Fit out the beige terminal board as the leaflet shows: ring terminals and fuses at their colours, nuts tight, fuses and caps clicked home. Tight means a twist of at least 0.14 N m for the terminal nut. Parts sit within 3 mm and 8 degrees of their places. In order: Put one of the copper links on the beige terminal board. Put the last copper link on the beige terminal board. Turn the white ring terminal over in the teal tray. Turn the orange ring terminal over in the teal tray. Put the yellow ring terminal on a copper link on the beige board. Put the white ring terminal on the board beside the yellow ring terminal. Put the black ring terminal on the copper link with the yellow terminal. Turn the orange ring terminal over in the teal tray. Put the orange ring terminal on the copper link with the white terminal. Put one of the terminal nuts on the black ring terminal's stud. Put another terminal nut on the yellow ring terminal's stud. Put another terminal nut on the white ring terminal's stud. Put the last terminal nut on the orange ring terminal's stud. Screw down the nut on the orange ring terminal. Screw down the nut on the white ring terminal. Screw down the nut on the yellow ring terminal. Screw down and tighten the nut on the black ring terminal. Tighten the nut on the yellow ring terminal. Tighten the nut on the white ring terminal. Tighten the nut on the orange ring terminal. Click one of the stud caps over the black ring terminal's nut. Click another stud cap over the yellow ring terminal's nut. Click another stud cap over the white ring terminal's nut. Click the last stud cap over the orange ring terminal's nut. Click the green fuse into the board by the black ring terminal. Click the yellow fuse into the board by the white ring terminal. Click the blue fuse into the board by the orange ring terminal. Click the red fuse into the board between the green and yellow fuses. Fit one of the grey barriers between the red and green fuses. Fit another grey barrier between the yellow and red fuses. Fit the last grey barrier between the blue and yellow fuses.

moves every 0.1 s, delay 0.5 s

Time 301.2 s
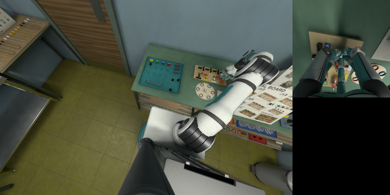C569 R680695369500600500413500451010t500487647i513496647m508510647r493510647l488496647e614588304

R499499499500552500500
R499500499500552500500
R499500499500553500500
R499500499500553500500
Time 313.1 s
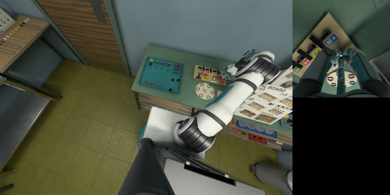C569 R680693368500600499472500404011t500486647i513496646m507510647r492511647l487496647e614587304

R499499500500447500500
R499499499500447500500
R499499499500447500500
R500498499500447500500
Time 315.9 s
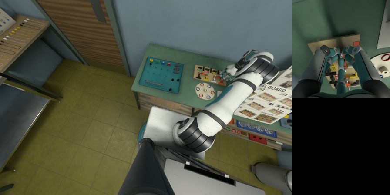C569 R680695368500600500401500485020t500482647i517495646m511514647r489514646l483494647e614588304

Rt500506500i495501500m496495500r503496500l506502500
Rt500506499i494502499m496495499r504495499l506502499
Rt500501499i494502499m499499499r504495499l501500499
Ri494502500r500499500
Rt500503499i498500499m497496498r501498499l504501498
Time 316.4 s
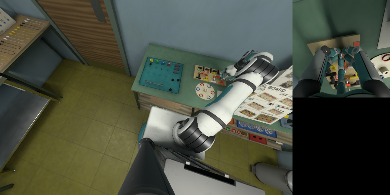C569 R680695368500600500401500486017t500484647i516495647m510513647r490514647l484495647e614588304

Rt500505498i497501497m496494497r502496497l507502497
R499500500500510500500i497501497r503496497
R499500499500530500500m497496498l505502498
R499500499500546500500i496501498
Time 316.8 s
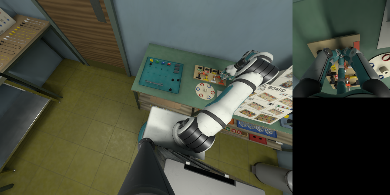C569 R680695368500600500401500486011t500487647i511496647m509512648r493511648l486495648e614588304

R499500499500553500500
R499500499500554500500
R499500499500554500500
R499500499500554500500
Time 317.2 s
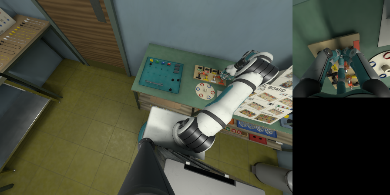C569 R680695369500600500400500505009t500488647i511496647m508509647r493511647l488496647e614588304

R500500499500553500500
R500500499500553500500
R499500499500554500500
R499500499500554500500
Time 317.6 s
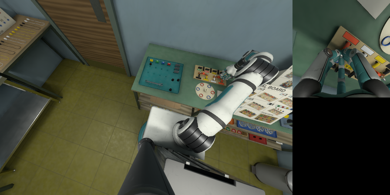C569 R680695369500600500426500567009t500488647i511496647m507509647r493511647l487496647e615588304

R499500499500554500500i496502498m496497497r501496498l505500498
R500500499500554500500
R500500499500553500500
R499500498500553500500
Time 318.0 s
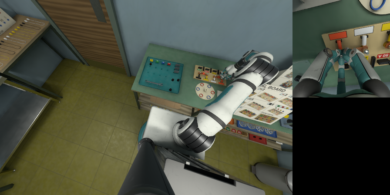C569 R680695369500600500495500600009t500488647i511496647m508509647r493511647l488496647e615588304

R499500498500554500500
R499500499500554500500
R500500499500554500500
R499500499500553500500
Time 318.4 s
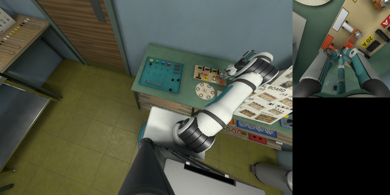C569 R680695369500600500568500573008t500488647i511496647m507509647r493510647l488496647e615588304

R499500498500553500500
R499500498500554500500i496502497m496497498r501497499
R499501499500554500500i496501498m497498499r502497499l504502498
R499501499500554500500
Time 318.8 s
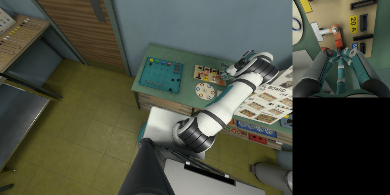C569 R680695369500600500600500503008t500488647i511496647m507509647r493510646l488496647e615588304

R499501498500553500500i498502499l504501498
R499501498500553500500l503499498
R499501499500554500500i498504499r499497499
R499501499500554500500l503498499
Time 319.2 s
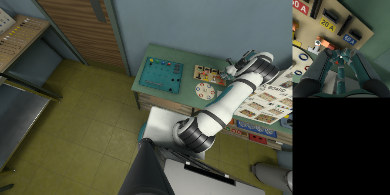C569 R680695369500600500573500431006t500489646i510497646m506508646r494509646l489496647e615588304

R499501499500549500500
R499501499500530500500
hold
hold
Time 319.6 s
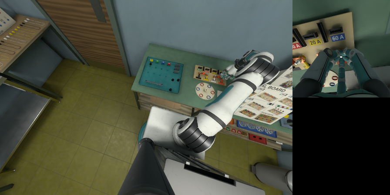C569 R681694369500600500503500400005t500489646i509496646m507508646r496509646l490498646e615588304

hold
Rt500501499i499501499m498500499r500499499l501499499
Rt500499500i501500500m501500500r500501500l499500500
hold
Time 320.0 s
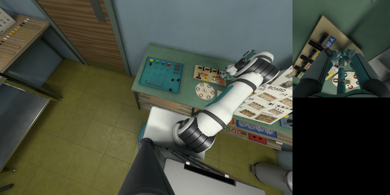C569 R681694369500600500449500414005t500490646i510497647m506508646r494509646l490498646e615588304

R499501499t500499500i501500500m501501500r499501500
Rt500499500i501500500l499499500
Rt500498500i502499500m501502500r498502500l498499500
Rt500494500i507498500m503506500r496504500l494497500
Rt500493500i508498500m504507500l493497500
Rm503505500l494497500
Rt500498501i502499501m501502501r498501501l498499501
Rr499501501
Rt500501500i499500500
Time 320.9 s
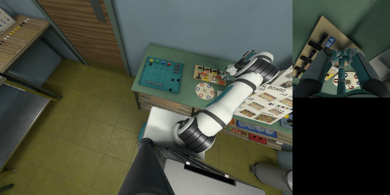C569 R680695369500600500449500414010t500487646i512496646m508509646r493511646l488497646e614588304

Rl501500500
hold
hold
R499492499500497500500
R498482499500493500500
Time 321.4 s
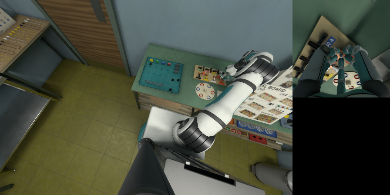C569 R680695369500600500449500414021t500481647i518494647m511515647r490515647l482495647e614588304

R497481500500480500500
R495489500500463500500
R495497501500453500500
R495498501500451500500
R494498501500451500500
R494498501500451500500
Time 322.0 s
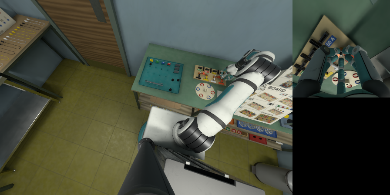C569 R680692368500600500454500411020t500482646i517494647m511515647r490515647l483495647e614586304

R494498500500450500500
R495498500500450500500
R495498501500451500500
R494499501500451500500
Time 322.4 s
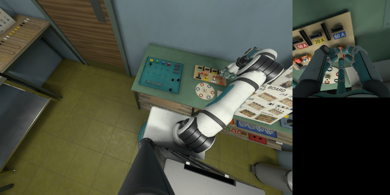C569 R678689369500600500514500401020t500482646i517494647m511515647r490515647l483495647e613583304

R494499500500450500500
R495498500500450500500
R495497501500451500500
R494498501500451500500
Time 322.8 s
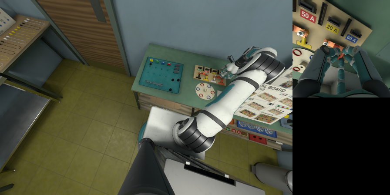C569 R676689370500600500578500437020t500482646i517494647m511515647r490515647l483495647e612582304

R494498501500450500500
R494498501500450500500
R495498501500450500500
R495498501500451500500
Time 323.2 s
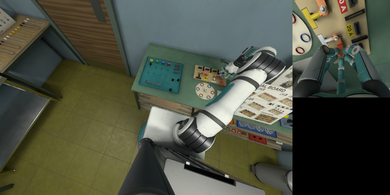C569 R674689370500600500600500506020t500482646i517494647m511515647r490515647l483495647e611580304

R495498500500451500500
R494498500500450500500
R494498501500450500500
R494498501500451500500
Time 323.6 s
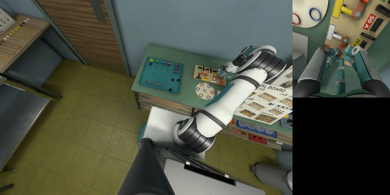C569 R672688371500600500570500572020t500482646i517494647m511515647r490515647l483495647e609579304

R495498501500451500500
R495498501500450500500
R494499501500450500500
R494499500500450500500
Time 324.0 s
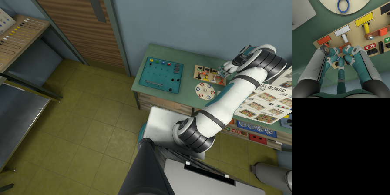C569 R670688372500600500503500600020t500482646i517494647m511515647r490515647l483495647e609578305

R494498500500451500500
R495498501500451500500
R495498501500451500500
R495498501500451500500
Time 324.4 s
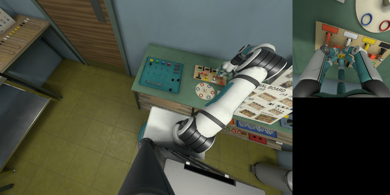C569 R668687373500600500435500576020t500482646i517494647m511515647r490515647l483495647e608577305

R495498500500457500500
R496498500500467500500
R498498500501480500500
hold
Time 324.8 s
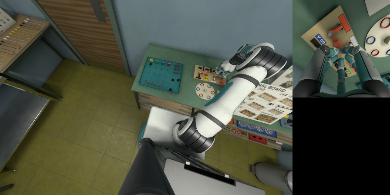C569 R666687373500600500401500512020t500482646i517494647m511515647r490515647l483495647e607576305

R499499499500499500500
hold
hold
R500505499500499500500
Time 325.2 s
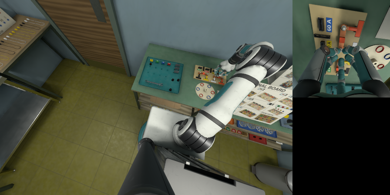C569 R664687374500600499412499452020t500482646i517494647m511515647r490515647l483495647e606576306

R500514498501497500500
R499518498
R499515499500499499500
R499510499
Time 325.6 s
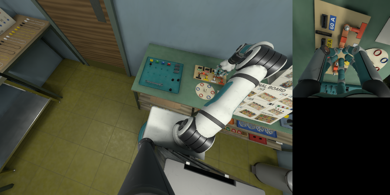C569 R664687374500600500416500446020t500482646i517494647m511515647r490515647l483495647e606575306

hold
hold
Rm499499500r500499500
Rt500503500i497501500m497496500r502496500l504501500
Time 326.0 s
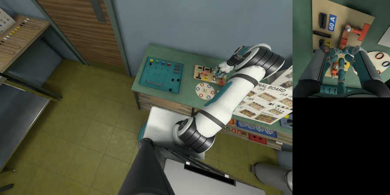C569 R664692374500600500417500444020t500482646i517494647m511515647r490515647l483495647e606578306

Rt500505500i496502500m497495500r503496500l505501500
Ri495502500m496495500r503496500l505502500
Rt500505500i495502500m496495500r504495500l505502500
Rt500499500i495501500r503495500l501501500
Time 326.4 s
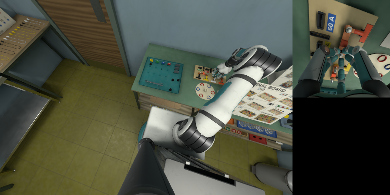C569 R664695373501600500418500443020t500482646i517494646m511515647r490515647l483495647e607579307

Rt500502498i497501498m497496497r502497497l504501497
Rt500503498i497501497
Rr502498497
R500499500500513500500
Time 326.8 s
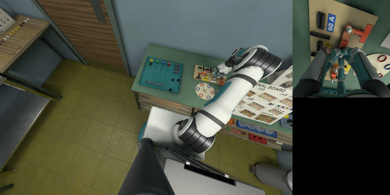C569 R664695374501600500418500443012t500486647i514496647m508511648r492511647l486496647e607579307

R500499500500535500500
R500499499500548500500
R499499499501552500500l503500499
R500499499501553500500
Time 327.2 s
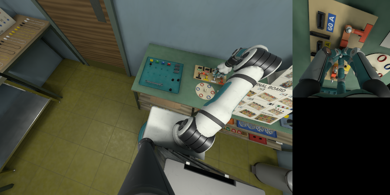C569 R664695374501600500418500443010t500486647i513496647m507510647r492510647l487496647e607579307

R500499499500553500500
R500499499500552500500
R500499499500552500500
R500499499500553500500
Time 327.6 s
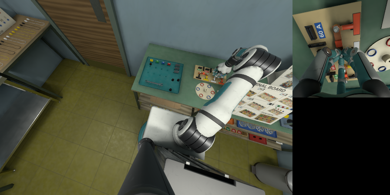C569 R664694374500600500400500492010t500486647i513496646m508510647r493511647l487496646e607579307

R500499499500553500500
R499499499500552500500
R499500498500552500500
R499500498500553500500
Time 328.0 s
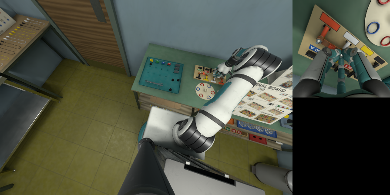C569 R664694374500600500424500565010t500486647i512496646m508510647r493511647l487496647e607579307

R500499499500553500500
R500499499500552501500
R499500498500552500500i499502499m496496497r501496498
R499500498500553500500
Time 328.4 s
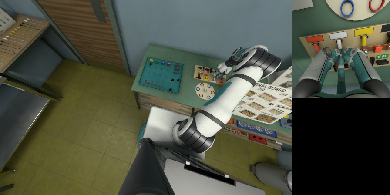C569 R664694374500600500492500600010t500487646i512496646m508510647r493511647l487496646e607579307

R499500499500553500500
R499500499500552500500
R499500499500552500500
R499500498500553500500
